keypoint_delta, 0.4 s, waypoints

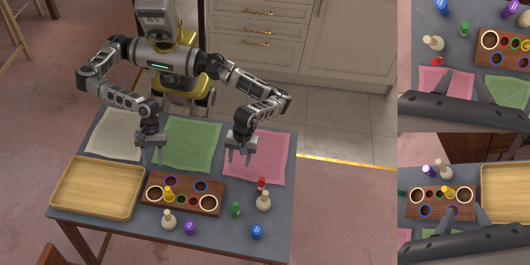R -204 1151 803, 0 87 -49, -100 0 0, 46. L 114 1136 793, -5 99 -15, -96 -1 28, 51. Base. Camera 1300, -2 77 63, 100 3 0

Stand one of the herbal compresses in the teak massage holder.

R417485572464516514477519572 L389504444495495478495495479 B500500500
